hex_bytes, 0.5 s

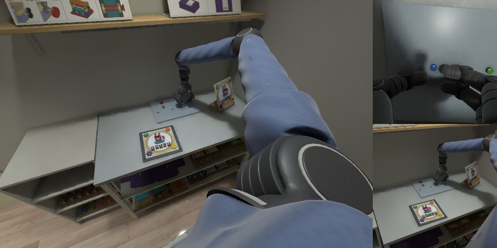R -14 662 940, 0 100 -2, -93 -1 -37, 21, tips 0 -22 159, 15 21 160, -15 21 160. Camera 1494, 0 69 72, 100 0 0

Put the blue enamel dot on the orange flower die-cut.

7FE7E08B88067EB7FEDC3800800800800800800800800800
